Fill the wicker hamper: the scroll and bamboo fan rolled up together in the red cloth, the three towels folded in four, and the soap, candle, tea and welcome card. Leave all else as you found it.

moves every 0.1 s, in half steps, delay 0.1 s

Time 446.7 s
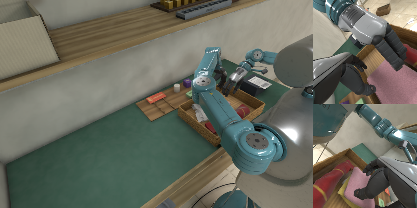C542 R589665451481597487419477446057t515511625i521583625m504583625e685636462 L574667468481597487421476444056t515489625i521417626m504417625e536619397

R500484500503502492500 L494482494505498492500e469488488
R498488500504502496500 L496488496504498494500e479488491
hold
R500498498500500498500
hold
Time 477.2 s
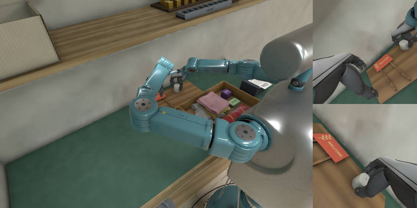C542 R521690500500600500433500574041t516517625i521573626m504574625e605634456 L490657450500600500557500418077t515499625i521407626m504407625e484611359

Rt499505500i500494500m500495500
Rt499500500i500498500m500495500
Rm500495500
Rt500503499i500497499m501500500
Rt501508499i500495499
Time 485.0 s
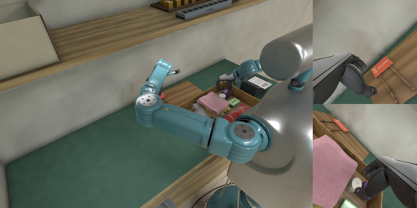C542 R587677472500600500441500581046t515516625i521577626m504577625e673631473 L488666463500600500556499417067t515493625i521411626m504411625e489617371

R502460506m500502500 L497538550t500502500i500499500m500501500
R503460514t500496500i500504500m500504500 L497538552i500498500
R505464518t500498500i500502500m500502500 L499538550
R505466522t500494500i500506500m500506500 L501538544i500501500
R508468524t500498500i500502500m500502500 L500536536
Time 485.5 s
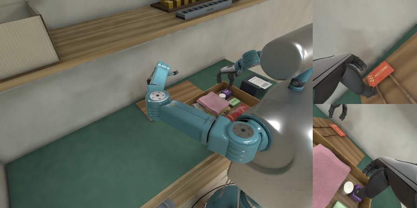C542 R588667475500600500441500581053t515513625i521581626m504581625e673628473 L487675475501600500556499417068t515494625i521411626m504412625e496622381

R506470526t500493500i500507500m500507500 L500530526
R506474528t500497500i500502500m500502500 L499526514
R506476536t500493500i500507500m500507500 L499522508
R509476542t500497500i500503500m500503500 L498520506
R509478550502502500500t500493500i500507500m500507500 L500518506
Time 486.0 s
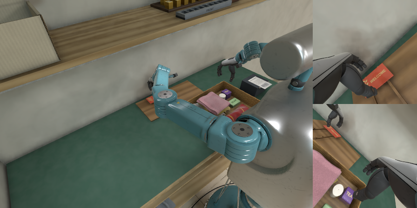C542 R590659483500600499441501581068t515505625i521589626m504589625e676624473 L487684481500600500556500417068t515495625i521412626m504412625e503627388

R508480556t500496500i500503500m500503500 L500516504
R506484554500504500500t500494500i500505500m500506500 L500514504
R507488548e504488500 L498510502
R504492536t500497500i500503500 L500506500
R504494524
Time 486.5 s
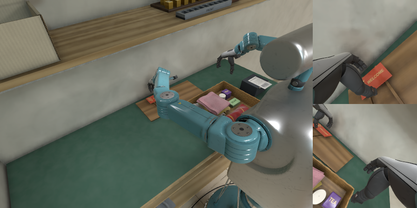C542 R591655497500600499443501582083t515498625i521595626m504596625e677621473 L487687482500600500556500417068t515495625i521412626m504412625e504629389

R501498512 L500502500
hold
hold
hold
L498502500
L498506500
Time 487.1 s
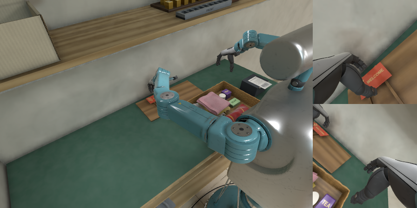C542 R592654499500600500443500582084t515497625i521596626m504596625e677621473 L487688482500600500556500417068t515495625i521412626m504412625e504629389

L500512500
L500514500
L500516500
L500516502e506500504
L500516502
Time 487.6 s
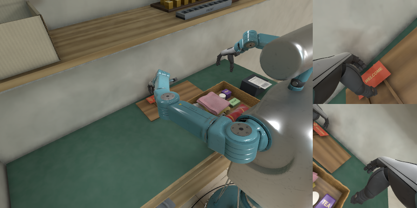C542 R591654499500600500443500582084t515497625i521596626m504596625e677621473 L487692482500600500556500417068t515495625i521412626m504412625e505630390

L500514500
L500514500
L500510500
hold
hold
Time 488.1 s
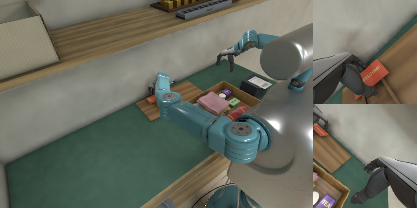C542 R592654499500600500443500582084t515497625i521596626m504596625e677621473 L487694482500600500556500417068t515495625i521412626m504412625e506631390

hold
Lt500497500i500504500m500505500
hold
Lt500497500i500504500m500505500
Lt500497500i500505500m500505500
Lt500497500m500505500
Lt500497500i500505500m500505500
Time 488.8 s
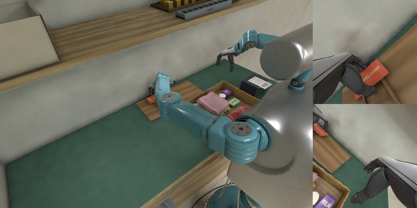C542 R592654499500600500443500582084t515497625i521596626m504596625e677621473 L487694482500600500556500417058t515491625i521418626m504418625e506631390

Lt500501500i500501500m500501500
Lt500497500i500502500
Lt500494500
Li500502500m500501500
Li500503500m500502500
hold
Lm500503499
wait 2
L500496500
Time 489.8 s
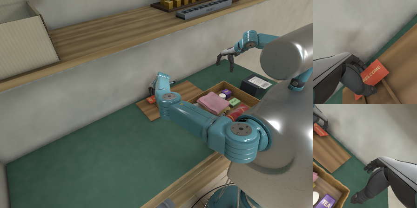C542 R592654499500600500443500582084t515497625i521596626m504596625e677621473 L487694482500600500556500417056t515491625i521419626m504419625e506631390

L500492500
L500486500
L500482500
L500478498
L502476498
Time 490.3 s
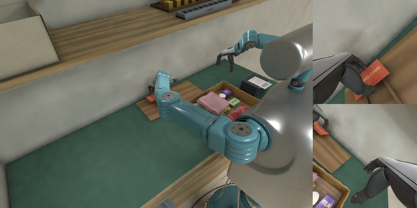C542 R592654499500600500443500582084t515497625i521596626m504596625e677621473 L487691482500600500556500417056t515491625i521419626m504419625e505630389

L504474498
L506474496
L508474493
L512476493
L512478493
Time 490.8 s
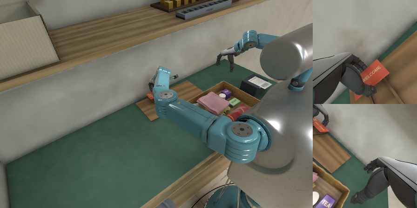C542 R591654499500600500443500582084t515497625i521596626m504596625e677621473 L489684481500600500556500417056t515491625i521419626m504419625e503627388

L510484493
L508488495
L508492497
hold
hold
